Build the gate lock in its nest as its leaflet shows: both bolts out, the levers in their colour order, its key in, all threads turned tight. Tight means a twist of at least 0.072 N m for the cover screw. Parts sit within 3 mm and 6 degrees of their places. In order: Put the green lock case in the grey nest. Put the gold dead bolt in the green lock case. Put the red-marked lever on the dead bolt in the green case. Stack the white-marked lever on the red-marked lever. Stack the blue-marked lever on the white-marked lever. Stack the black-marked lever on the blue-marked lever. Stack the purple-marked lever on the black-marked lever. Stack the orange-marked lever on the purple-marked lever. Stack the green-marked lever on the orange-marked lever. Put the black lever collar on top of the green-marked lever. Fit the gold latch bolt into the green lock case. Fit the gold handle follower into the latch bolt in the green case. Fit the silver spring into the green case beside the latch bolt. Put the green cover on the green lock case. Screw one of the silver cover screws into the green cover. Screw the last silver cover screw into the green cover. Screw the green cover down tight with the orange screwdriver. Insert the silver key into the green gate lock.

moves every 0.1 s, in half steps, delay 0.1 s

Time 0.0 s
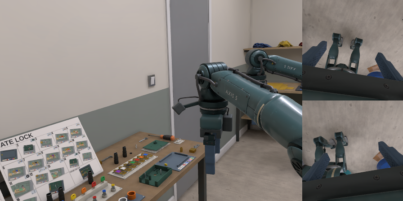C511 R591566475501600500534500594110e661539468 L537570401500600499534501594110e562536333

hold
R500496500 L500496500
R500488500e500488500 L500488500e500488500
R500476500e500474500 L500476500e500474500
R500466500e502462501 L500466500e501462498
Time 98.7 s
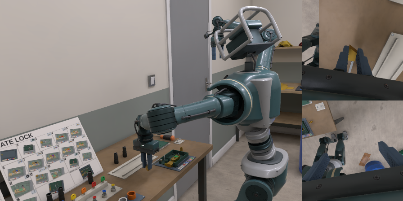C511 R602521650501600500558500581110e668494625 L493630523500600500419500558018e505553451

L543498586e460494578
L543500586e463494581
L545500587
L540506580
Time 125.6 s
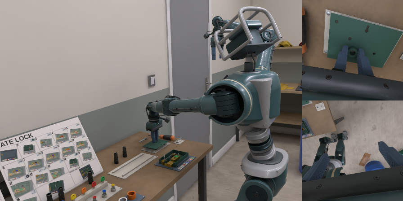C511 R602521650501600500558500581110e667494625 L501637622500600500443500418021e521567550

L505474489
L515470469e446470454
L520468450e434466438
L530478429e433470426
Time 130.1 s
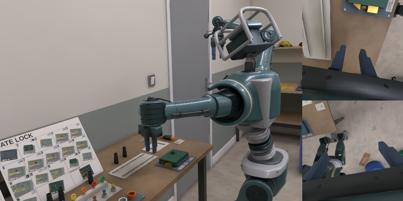C511 R602521650501600500558500581110e667494625 L492617530501600501586500448030e503551454

L434474417498402499500
L435474418498402499500
L450480434500424500500
L476490466500462500500
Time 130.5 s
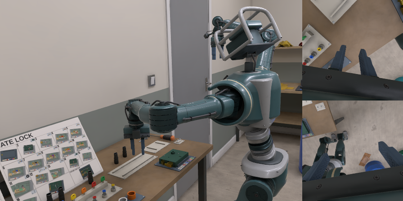C511 R602521650501600500558500581110e667494625 L479611513500600501599500517030e511551443

hold
hold
L499500502
hold
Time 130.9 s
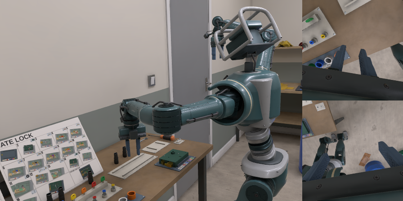C511 R602521650501600500558500581110e667494625 L477610511500600501597500526030e511551443

hold
R502502501498500501500
R504506499495502503500
R507512496492504506500e516510500
R510516494489504509500e525516501
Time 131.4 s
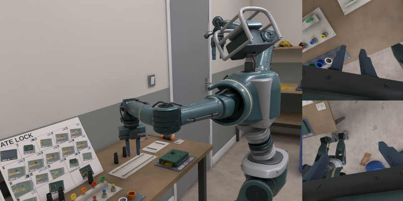C511 R603522650499600497559503581110e669495626 L477610511500600501597500525030e511552443

R510520492486504513500e529522506 Le500492500
R511524491481504516500e535530510
R512528487477504516500e539536511
R510532480474506518500e542544514
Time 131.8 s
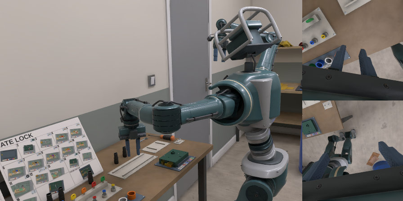C511 R605527648489598486561518577110e676501627 L477610511500600501597500525030e511551443

R504534472469506521500e543550516
R497536466464504525500e542560520
R488534461457504528500e538568527
R470526457452508530500e530576533
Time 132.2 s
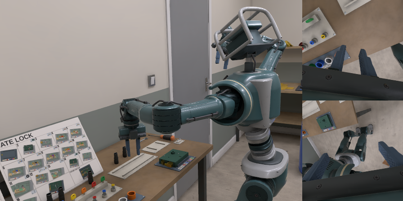C511 R605534642472589464558546567110e685514632 L477610511500600501597500525030e511551443

R450514457444516530500
R431498462434524530500
R416480473424530527500e496584546
R409464483415534522500e484588550
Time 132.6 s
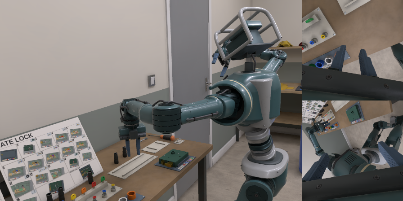C511 R594536633448558437551580531110e687530640 L477610511500600501597500525030e511551443

R406452495405534513500e477586547
R409446506399530505500e467584545
R411448515391524497500e460584541
R411454523386516492500e454584539
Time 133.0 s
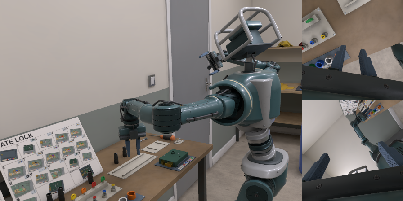C511 R574526632429505429545581461110e680549650 L477610511500600500597500525030e511551443

R407464528381510482500e442580536
R403480529381502473500e436574530
R394506523381494465500e429576526
R380550515384490454500e418570521
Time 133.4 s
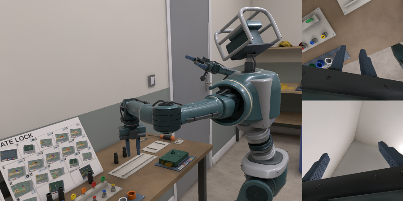C511 R554521637423462449550515414110e666565657 L477610511500600500597500525030e511551443

R364610498394490442500e413570513
R362660481418496436500e417560506
R373684473439506434500e425546502
R388686476456514432500
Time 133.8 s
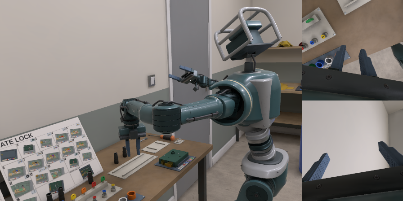C511 R527546635409470471542438433110e648578659 L477610511500600500597500525030e511551443

R408678479470516429500
R429668478480518428500
R454660479491516429500
R476652481495516428500
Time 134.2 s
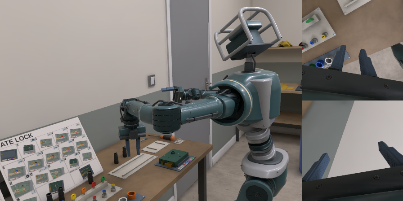C511 R509582629402514484497416447110e633579659 L477610511500600500597500525030e511551443

R496636493499516429500
R514616502502514432500
R528592512502514434500
R539570517500514438500
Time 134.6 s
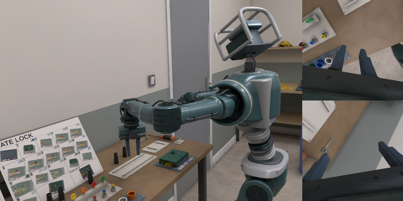C511 R510610628420559494451429450110e622573659 L477610511500600500597500525030e511551443

R547552517501512442500
R553538517501510444500e469464500
R556524515500508448500e473458501
R558512510499506452500e477462500
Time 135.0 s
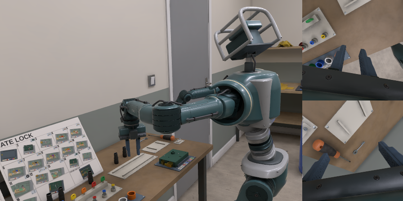C511 R520619631451587500422456455110e616566660 L477610511500600501597500525030e511551443

R556506507500506456500e480468499
R553500504499504460500e478474496
R547496503499502465500e486474498
R541492503498500468500e488474499
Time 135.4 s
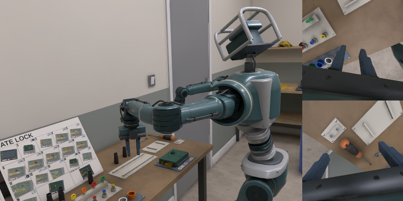C511 R532620633480598501411482458110e613560659 L477610511500600501597500525030e511551443

R535490501499500475500 Le500500500
R529488500500500479500
R521490500500500485500
R515496500499500489500
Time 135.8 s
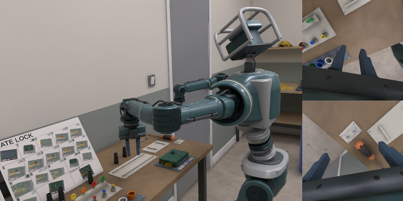C511 R539618633497600500409497458110e611556659 L477610511500600501597500525030e511551443

hold
R502500501
hold
hold
R500542500500502500460
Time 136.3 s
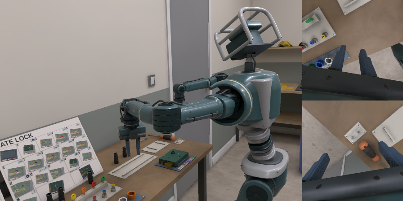C511 R540617633500600500409500458110e611556659 L477610511500600501597500525030e511551443

R500580500500502500460
R499592502500500500460
R498574501502500501460
R500542500502500501460
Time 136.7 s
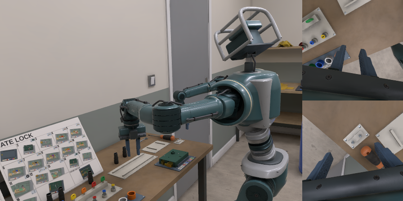C511 R540632633500600500409500459085e610564658 L477610511500600501597500525030e511551443

R500514500500500500460
R499500502500500500460
R500500500500500500460
R500500500500500500464
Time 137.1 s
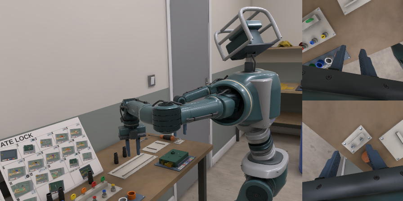C511 R540636633500600500409500459049e609564657 L477610511500600501597500525030e511551443

hold
hold
hold
hold
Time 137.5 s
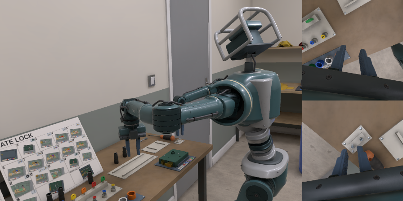C511 R540636633500600500409500459017e609564658 L477610511500600501597500525030e511551443

R501510498
R501520498
R501524498
R498522499
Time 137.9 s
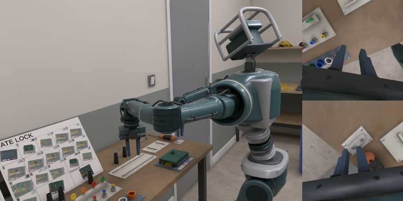C511 R541639633500600500409500459017e609566657 L477610511500600501597500525030e511551443

R500518500
R500512500
hold
hold
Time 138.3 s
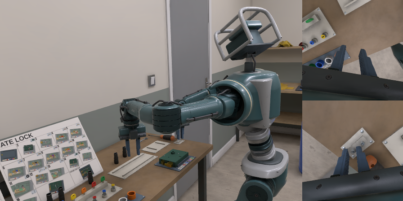C511 R540642633500600500409500459017e609567657 L477610511500600501597500525030e511551443

hold
R500500500499500502489
hold
R500500500500500500500
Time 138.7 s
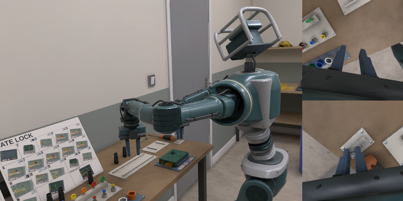C511 R540642633499600500409499458008e609567657 L477610511500600501597500525030e511551443

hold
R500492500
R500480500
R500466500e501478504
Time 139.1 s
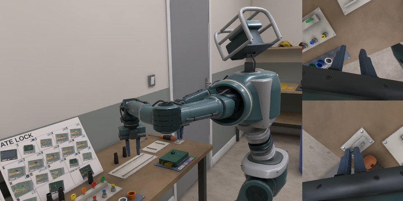C511 R540640633500600500409500458008e609567657 L477610511500600501597500525030e511551443

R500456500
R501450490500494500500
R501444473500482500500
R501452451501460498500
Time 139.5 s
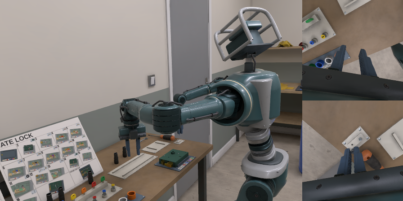C511 R540630631499600500412500453008e609561658 L477610511500600500597500525030e511551443

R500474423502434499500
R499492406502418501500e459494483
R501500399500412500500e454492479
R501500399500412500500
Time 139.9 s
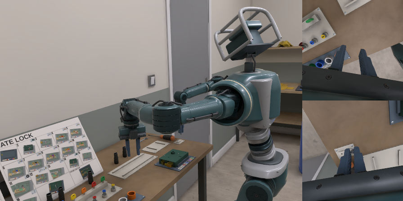C511 R540626612500600500449500414008e602559655 L477610511500600501597500525030e511551443

R500500401500414500500
R498500400500414500500
R500502401500416500500
R501502399502414501500
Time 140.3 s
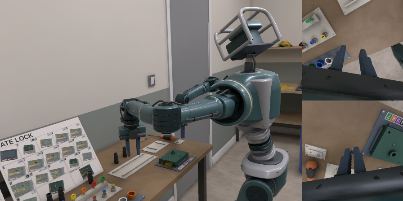C511 R540626591500600500510500401008e590560647 L477610511500600500597500525030e511551443

R500502401502414501500
R501514413500426500500
R499532435500446500500
R500534461500468500500
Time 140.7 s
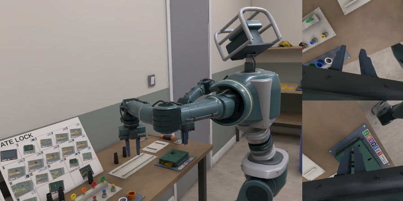C511 R541629573500600501559501419008e579562637 L477610511500600501597500525030e511551443

R500518484
R499504498498498499500
hold
hold
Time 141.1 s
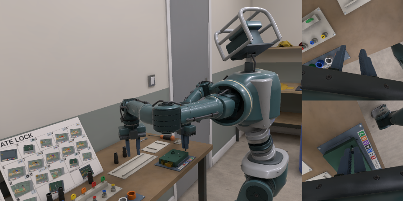C511 R541632571500600500564500423008e578563635 L477610511500600501597500525030e511551443

hold
R501508502
R501514502e500500500
R501512502499498502500
hold
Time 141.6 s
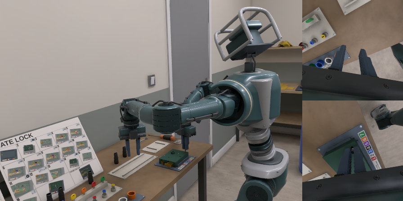C511 R541633572500600500564500423008e578564635 L477610511500600501597500525030e511551443

R499502502500500500500
R500500500
hold
R500502500
